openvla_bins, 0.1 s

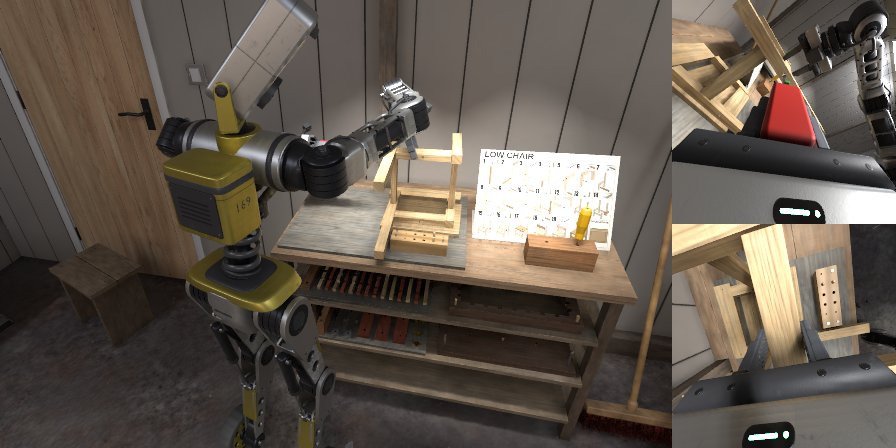R 253 -232 1418, 37 83 42, -25 52 -81, 44. L 8 -252 1486, 96 12 -24, -21 -22 -95, 42. Base. Camera 1620, -4 -85 -53

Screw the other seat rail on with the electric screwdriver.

128 128 128 128 128 128 80 129 128 128 128 128 128 74 128 128 128
